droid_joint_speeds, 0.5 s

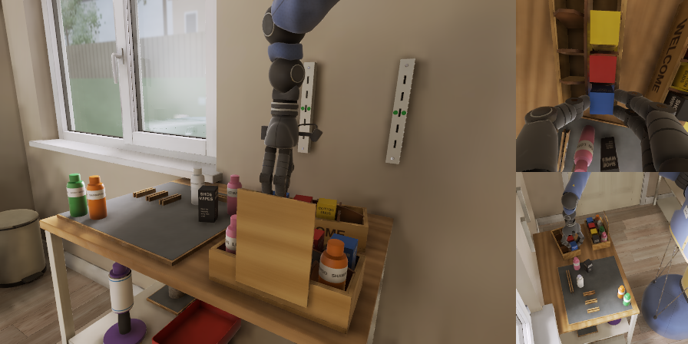R joints 108 40 -122 105 -67 8 -37, 757 -256 95, 0 1 -100, -98 -17 0, 36, tips 0 -30 177, 15 28 178, -15 29 178. Torso joints 632. Base. Camera 178 -525 300, 85 48 -24, 50 -87 4

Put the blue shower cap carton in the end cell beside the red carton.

[-0.01, 0.00, 0.00, 0.00, 0.00, 0.00, 0.00, 0.86, 0.000, -0.011, 0.002, 0.000, 0.007, 0.002, 0.000, 0.005, 0.000, 0.000, 0.000, 0.000, 0.000]
